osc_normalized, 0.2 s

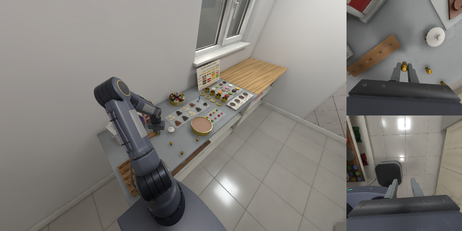R 301 -309 314, 0 0 -100, 0 -100 0, 35. L 284 508 84, 0 0 -100, 67 -74 0, 18. Base. Head 47 46. Camera 26 60 795, 47 51 -72, 74 -68 0

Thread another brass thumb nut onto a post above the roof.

[0.000, 0.000, 0.000, 0.000, 0.000, 0.000, 0.36, -0.180, 0.128, 0.121, 0.003, -0.003, 0.596, 0.73, 0.000, 0.000, 0.000, 0.000, 0.000]
